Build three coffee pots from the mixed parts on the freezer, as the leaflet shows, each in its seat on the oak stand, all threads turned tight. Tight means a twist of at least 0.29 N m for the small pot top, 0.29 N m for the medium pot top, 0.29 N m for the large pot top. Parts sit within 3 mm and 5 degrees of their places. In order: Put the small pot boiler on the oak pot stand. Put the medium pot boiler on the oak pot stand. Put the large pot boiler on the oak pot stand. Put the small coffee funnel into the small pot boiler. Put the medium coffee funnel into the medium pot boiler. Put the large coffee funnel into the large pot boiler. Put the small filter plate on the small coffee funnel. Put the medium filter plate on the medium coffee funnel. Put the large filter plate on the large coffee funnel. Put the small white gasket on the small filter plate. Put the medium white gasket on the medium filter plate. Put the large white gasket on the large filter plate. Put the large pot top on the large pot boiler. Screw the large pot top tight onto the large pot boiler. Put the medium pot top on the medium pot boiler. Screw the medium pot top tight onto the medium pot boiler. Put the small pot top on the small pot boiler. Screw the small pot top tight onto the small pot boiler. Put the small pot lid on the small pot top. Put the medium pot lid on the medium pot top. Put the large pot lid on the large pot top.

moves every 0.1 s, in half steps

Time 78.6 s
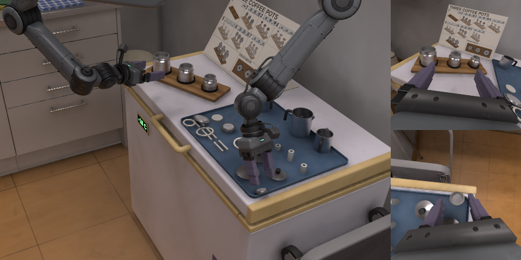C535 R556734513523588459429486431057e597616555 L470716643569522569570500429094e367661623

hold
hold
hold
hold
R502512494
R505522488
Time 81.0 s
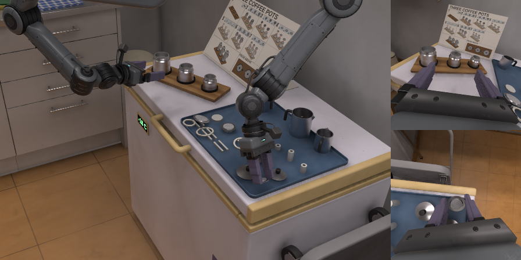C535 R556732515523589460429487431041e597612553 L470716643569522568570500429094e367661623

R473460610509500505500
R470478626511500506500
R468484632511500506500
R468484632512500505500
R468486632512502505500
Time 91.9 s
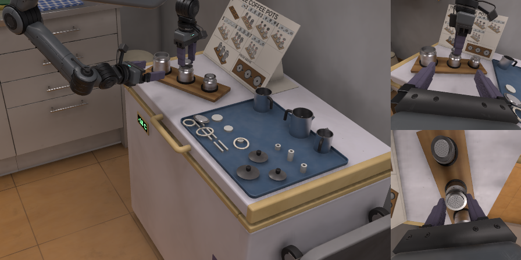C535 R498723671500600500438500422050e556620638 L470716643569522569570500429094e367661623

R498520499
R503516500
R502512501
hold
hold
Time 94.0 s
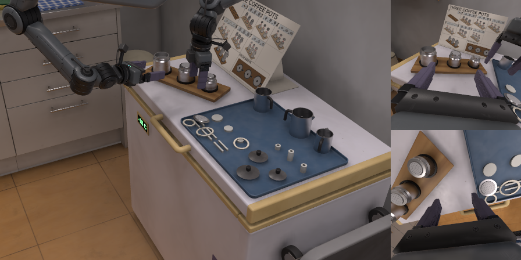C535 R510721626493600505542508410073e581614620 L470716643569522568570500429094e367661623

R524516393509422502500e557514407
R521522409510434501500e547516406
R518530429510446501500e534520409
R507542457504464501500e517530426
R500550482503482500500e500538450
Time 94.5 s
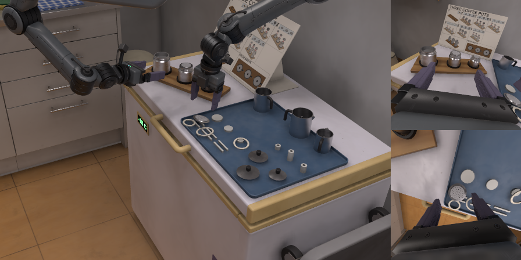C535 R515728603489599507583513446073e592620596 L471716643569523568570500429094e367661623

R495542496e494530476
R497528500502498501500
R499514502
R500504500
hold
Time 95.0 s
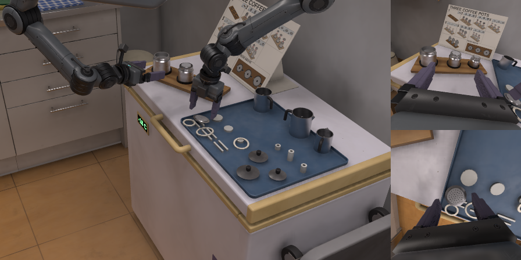C535 R514735603488599508585514449073e590625593 L470716643569522569570500429094e367661623

hold
hold
R499510502499490502500
R497522503500482503500
R495526503500484503500
R496524499500488500500
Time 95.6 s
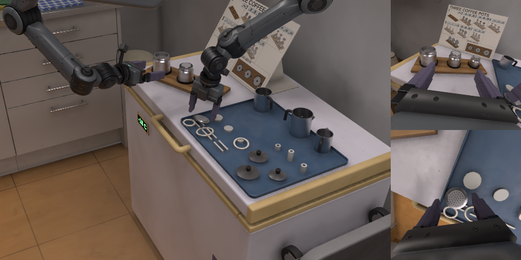C535 R513739603486599506589516458073e589626595 L470716643569522569570500429094e367661623

R497522500500492500500
R497516500
R499508502
hold
hold
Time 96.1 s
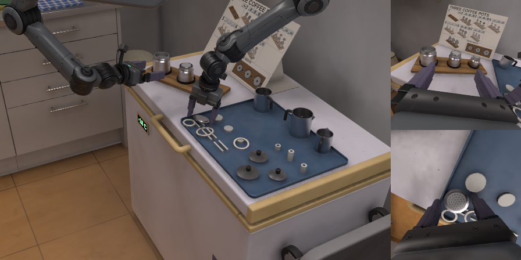C535 R513742604486599506591516461073e587628596 L470716643569522569570500429094e367661623

R500500500500500500478
hold
hold
hold
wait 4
R503500500500500500493
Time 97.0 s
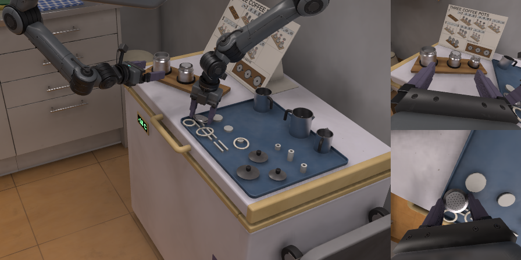C535 R513742604486599506591516461057e587628596 L470716643569522569570500429094e367661623

R503500500500500500504
R500500500
hold
hold
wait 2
R503474500
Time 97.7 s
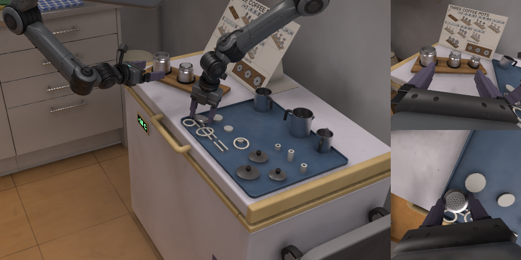C535 R513742603486599506591515461057e587628596 L470716643569522569570500429094e367661623

R504446498
R506422502
R501406508e524454499
R486410535503500497500e503466537
R471424567502500494500
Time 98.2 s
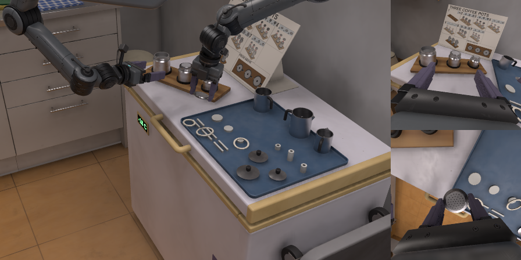C535 R512719608487599507591515461057e593618596 L471716643569522568570500429094e367662623

R456446594502502491500
R450462610503502490500
R447470614505500491500
R445470613506500489500e415484609
R445468613506502489500
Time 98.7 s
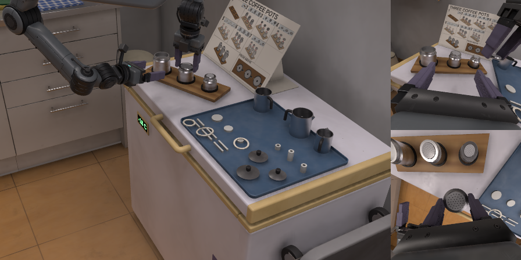C535 R498709639495599512592509461057e574617627 L470716643569522569570500429094e367661623

R444468615505502491500e414472582
R446470611505500491500e411452579
R446468611505500491500e407438574
R448468613505500491500e406442560
R448470610506500492500e412458544
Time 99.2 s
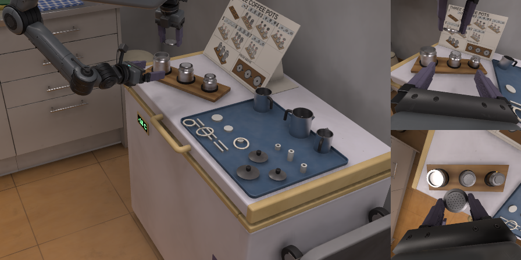C535 R483700670504599516592503461057e549604647 L470716643569522569570500429094e367661623

R450484604506500492500e415480531
R456500594506500492500e420494522
R470532561
R486562530
R497572510501500498500
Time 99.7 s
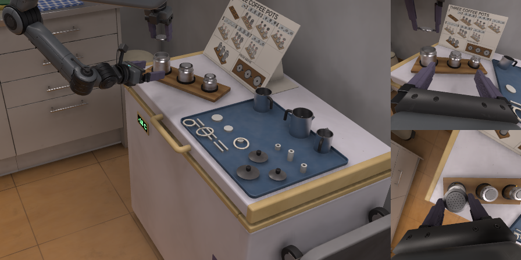C535 R474708688509598519592500460057e530605652 L470716643569522569570500429094e367662623

R500564503e486546488
R501546498
R503530497
R501514498
hold
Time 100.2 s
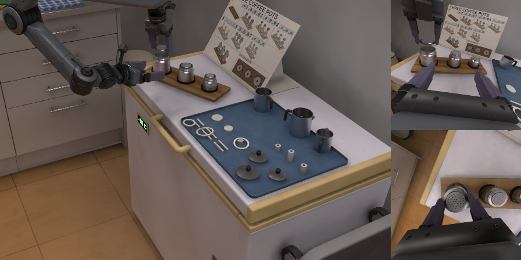C535 R474717688509598519592499460057e527612650 L470716643569522569570500429094e367661623

hold
R500500500
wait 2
R498512499
R498522499503500500500
R498524499
R500520500
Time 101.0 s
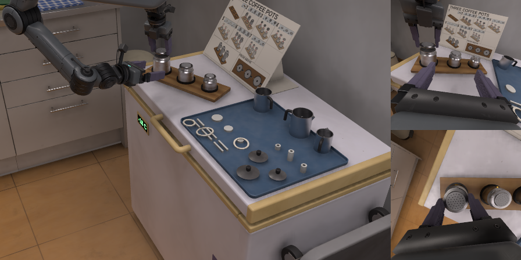C535 R474720688509597520592500460057e526614649 L470716643569523569570500429094e367661623

R500516500
R500510500
R500506500
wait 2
R500502500500500500515
hold
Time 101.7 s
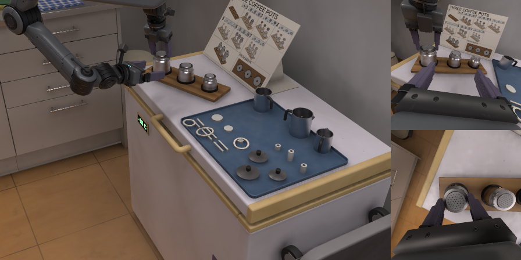C535 R474723688509597520592499460057e525616649 L470716643569522569570500429094e367661623

hold
hold
hold
hold
R500486497
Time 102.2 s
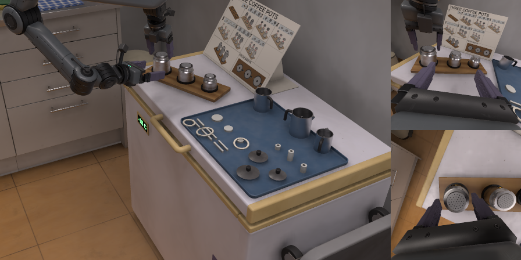C535 R474723688509597520592500460072e525616649 L470716643569522569570500429094e367661623

R498462496
R499436489
R501416477499502502500
R510422451496504502485
R523452415495506503500e547458503
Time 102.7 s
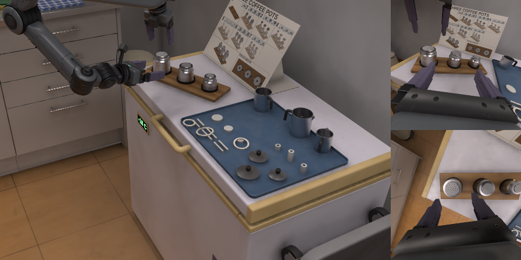C535 R475705679508598519591501458072e533608651 L470716643569522568570500429094e367661623

R534484388492508506500e556472495
R541502376489510507500e561502483
R542508374489510507500e562518476
R541510376489510507500e559520473
R540510377489510507500e553522471
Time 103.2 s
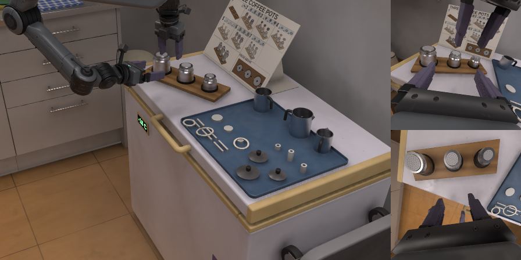C535 R486705645503599511587503450057e550607646 L470716643569523568570500429094e367661623

R541512376489510507500e552524468
R541510376489510507500
R540508377491510505500
R540510380491510505500
R539512379488510505500
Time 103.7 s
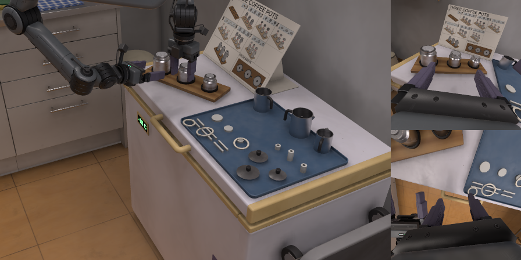C535 R497708611497600501581503442057e564615636 L470716643569523568570500429094e367661623

R534524393491508505500e553546433
R524544421495506503500
R514564449496504502500
R505574478497502500500e525540442
R502576494
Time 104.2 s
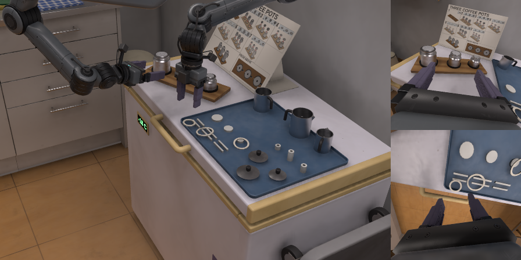C535 R502723595496600497578501438057e575627618 L470716643569523568570500429094e367661623

R500568500e510534456
R499554502e509530458
R500536500
R499518502
R499506502
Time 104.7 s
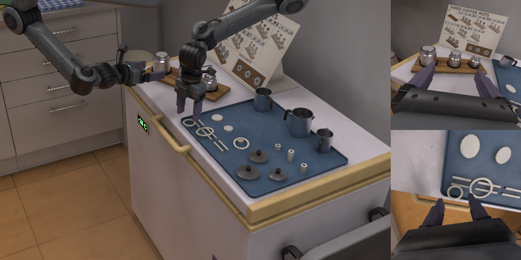C535 R502734595496600497578502438057e576633611 L470716643569522569570500429094e367661623

hold
hold
R500500500
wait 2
R498506499500508500500
R497514500500516500500
R497518500500522500500
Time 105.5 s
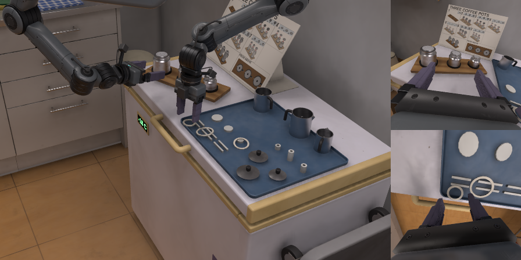C535 R502736595495600497574502433057e576634609 L470716643569522569570500429094e367661623

R497518500500522500500
R497520500501516498500
R500520500
R500516500500502500500
R500512500
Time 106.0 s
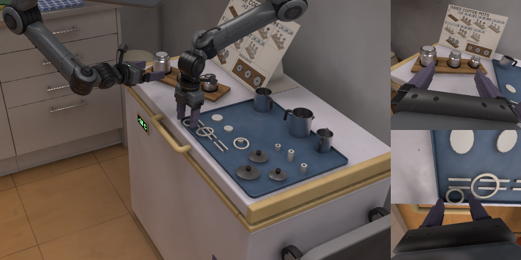C535 R501741595496600498566501425057e575637607 L470716643569523569570500429094e367661623

hold
hold
R500500500500500500460
R500500500500500500460
R500500500500500500460
hold
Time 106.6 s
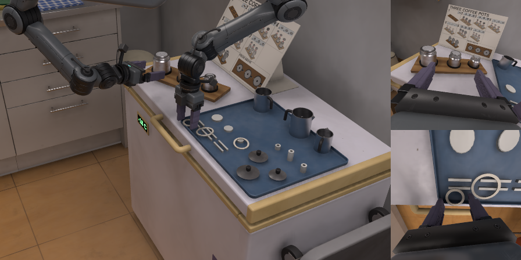C535 R501742595496600498566501425057e575638607 L470716643569522569570500429094e367661623

hold
R500500500500500500465
hold
hold
hold
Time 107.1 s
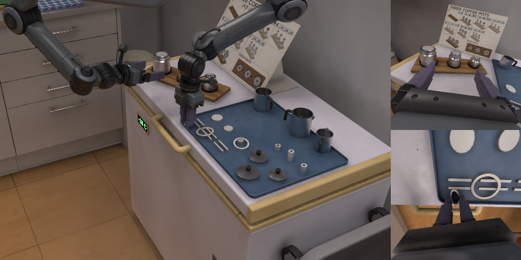C535 R501742595496600498566501425020e575638607 L470716643569522569570500429094e367661623

hold
hold
R500500500500500500504
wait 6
R502478504
R504454511
R515438536e515468520
R521432562
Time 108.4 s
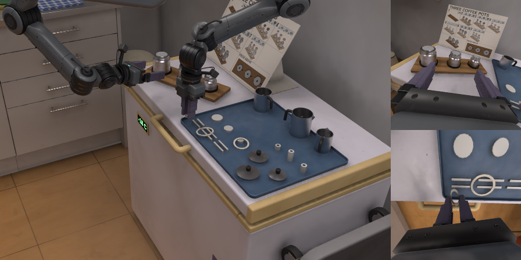C535 R502735597495600498566502425020e577633609 L470716643569522568570500429094e367661623

R528440588500500497500
R532454605501500496500
R534462612
R534462612500500497500e506448534
R536462610501500496500e502452533
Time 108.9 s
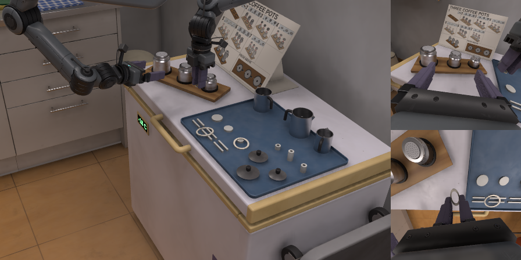C535 R511719626498600499566501425020e580620617 L470716643569522569570500429094e367661623

R533464611e500456528
R531474604501500498500e494466526
R530488595501500498500e491476524
R519514565501500498500e487498515
R509536533
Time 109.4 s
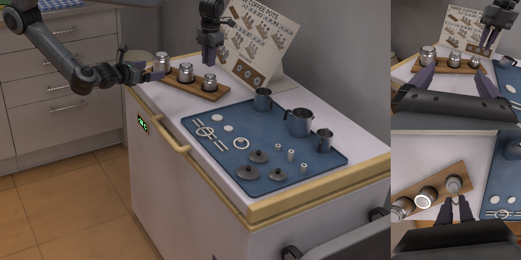C535 R519715653500600499566500425020e578612624 L470716643569522569570500429094e367661623

R502540510
R502526501
R501512498
hold
hold
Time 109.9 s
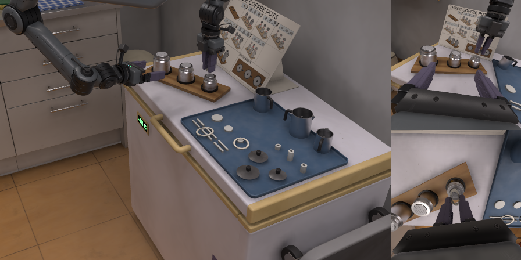C535 R520721654500600500566500425020e577615624 L470716643569522569570500429094e367661623

R500500500
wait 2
R500510500
R498522499500500497500
R498524499
R498518499500500500500
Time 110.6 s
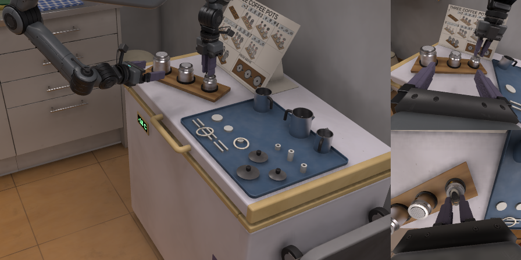C535 R519725654501600500566499425020e575617625 L470716643569522569570500429094e367661623

R500514500
R502510501
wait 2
R500500500
hold
R500500500500500500536
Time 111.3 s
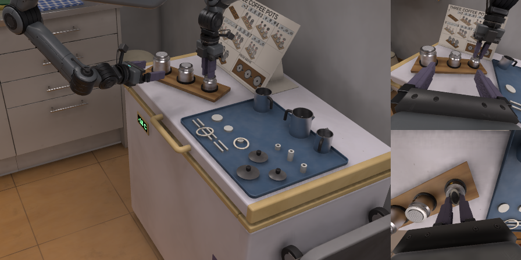C535 R519727654501600500566499425020e575619624 L470716643569522569570500429094e367661623

hold
hold
hold
hold
hold
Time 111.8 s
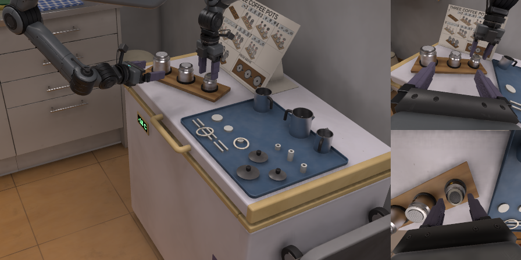C535 R519727654501600500566499425056e575619624 L470716643569522569570500429094e367661623

hold
hold
R500496500
R500476497
R502456488500498500509
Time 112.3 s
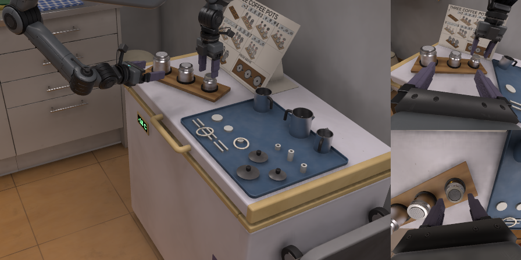C535 R519725654501600500566499425056e576618624 L470716643569522569570500429094e367661623

R512454458503490500500
R524464421506482499500
R530486395506476499500e557482435
R532504386506474499500e554492423
R532512383506474499500e554498407
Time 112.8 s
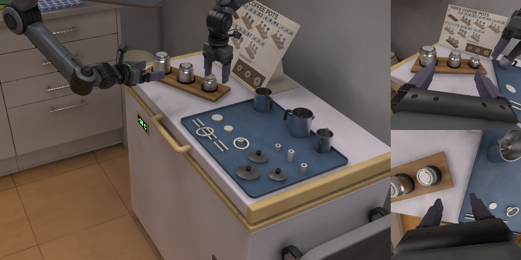C535 R526718632501600505578502437065e589613610 L470716643569522568570500429094e367661623

R532514381506474499500e552492397
R533512379507474501500e546482382
R533512382508474499500
R532512386507474498500
R528512391507476498500
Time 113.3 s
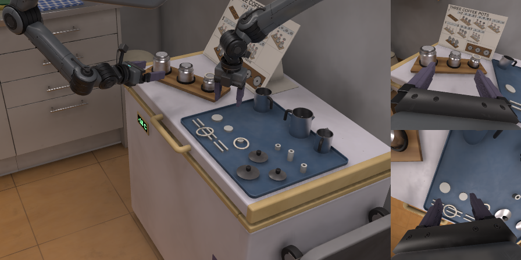C535 R535721596500599511592505461065e600608577 L470716643569523568570500429094e367661623

R530512392507476498500
R534512390507474498500e501470399
R534518396510474498500e493484421
R531528403508476496500e492502454
R522540435505484497500e491522482
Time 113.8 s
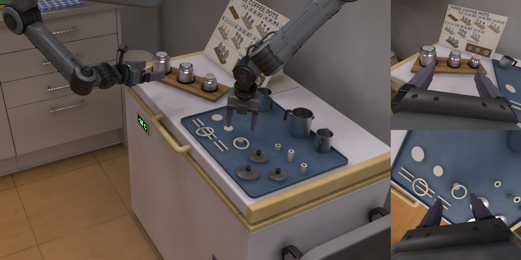C535 R544727567500599517598503483065e600603553 L470716643569523568570500429094e367661623

R512552473506492499500e490540499
R502546494503496500500e490538502
R499532502
R500516503
hold
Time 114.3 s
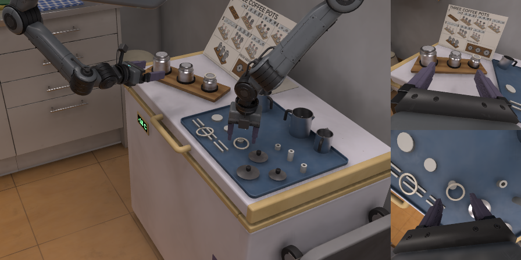C535 R545736566499598519599503485065e598610554 L470716643569522569570500429094e367661623

hold
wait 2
R500512503501492498500
R502524504500484497500
R501526506500484497500
R501526506500488497500
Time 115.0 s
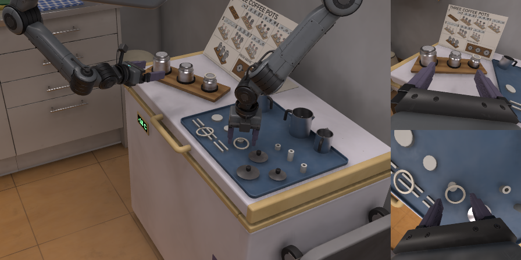C535 R545740567499598519600502494065e597614555 L470716643569522569570500429094e367661623

R500522503
R500514503500498500500
R500508500
hold
R500500500
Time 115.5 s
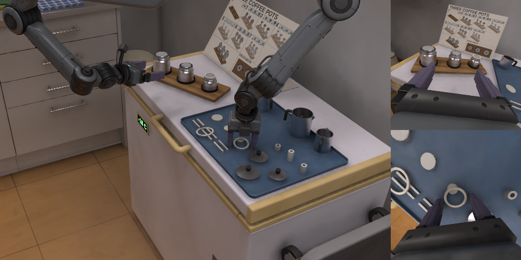C535 R545744567499598519600501497065e597617557 L470716643569522569570500429094e367661623

R500498500500500500460
R502498501500500500460
R500500500500500500460
hold
R500500500500500500464
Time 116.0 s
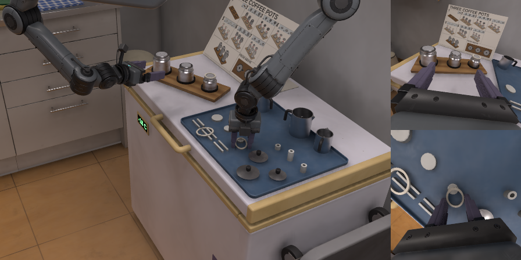C535 R545743568499598519600501497034e597616557 L470716643569522569570500429094e367661623

hold
hold
hold
hold
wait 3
R500474497
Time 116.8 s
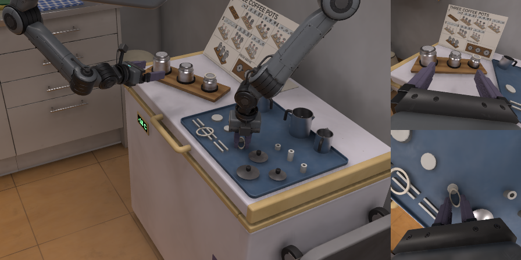C535 R545743568499598519600501497023e597616557 L470716643569522569570500429094e367661623

R497446497
R485430521497500500500
R470426555
R456444591494500501500
R447466607493500499500
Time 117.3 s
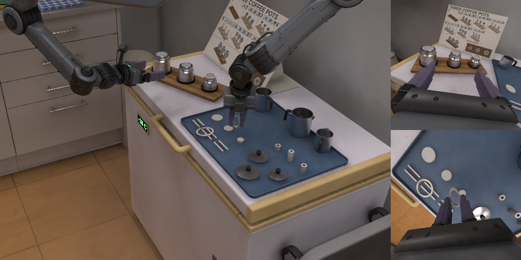C535 R540727575499599517600501497023e600607555 L470716643569522569570500429094e367661623

R448476610494500501500
R451480602494500501500e496542593
R455480601494500501500e484542635
R456478606493500499500e470542652
R455478611491500498500e454540652
